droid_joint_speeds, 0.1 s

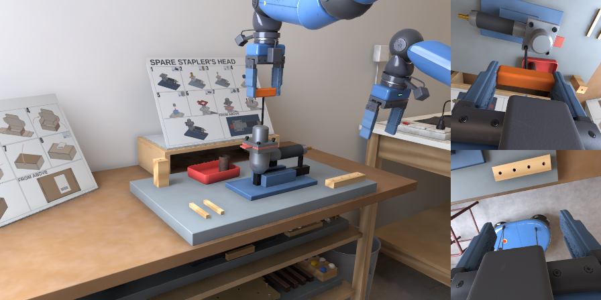R joints -8 4 109 -2 -102 9, 490 -165 203, 20 -1 -98, -3 -100 0, 94. L joints -15 55 43 0 -97 -165, 699 56 293, 0 0 -100, -1 100 0, 75. Torso joints 845. Base. Camera -100 740 419, 79 -56 -27, -57 -82 2

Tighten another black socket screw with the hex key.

[0.00, 0.01, -0.02, 0.00, 0.01, 0.00, 0.00, 0.01, 0.03, -0.07, 0.00, 0.03, 1.99, 0.30, 0.000, 0.000, 0.000, 0.00]
